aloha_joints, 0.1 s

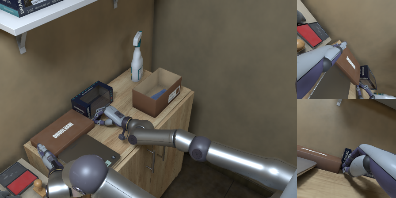R joints -31 100 23 -3 -19 3, 768 269 20, 53 58 -62, 67 16 73, 0, tips 16 47 137, 23 59 138, 6 57 138, -12 56 134. L joints 34 38 111 -50 -46 112, 623 450 93, 72 -69 -7, -60 -67 44, 33, tips 61 -114 82, 33 -158 106, 5 -170 111, -22 -160 106. Camera -213 522 1007, 67 -36 -65, -45 -89 3
[0.597, 0.667, 1.938, -0.869, -0.811, 1.959, 0.31, 0.061, -0.114, 0.082, 0.033, -0.158, 0.106, 0.005, -0.170, 0.111, -0.022, -0.160, 0.106, -0.537, 1.741, 0.407, -0.046, -0.331, 0.051, 0.00, 0.016, 0.047, 0.137, 0.023, 0.059, 0.138, 0.006, 0.057, 0.138, -0.012, 0.056, 0.134]

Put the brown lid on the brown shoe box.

[0.581, 0.668, 1.943, -0.842, -0.809, 1.943, 0.31, 0.060, -0.114, 0.082, 0.034, -0.158, 0.106, 0.005, -0.169, 0.112, -0.022, -0.160, 0.106, -0.548, 1.767, 0.350, -0.011, -0.304, 0.020, 0.00, 0.016, 0.051, 0.136, 0.023, 0.057, 0.137, 0.005, 0.056, 0.137, -0.013, 0.057, 0.134]
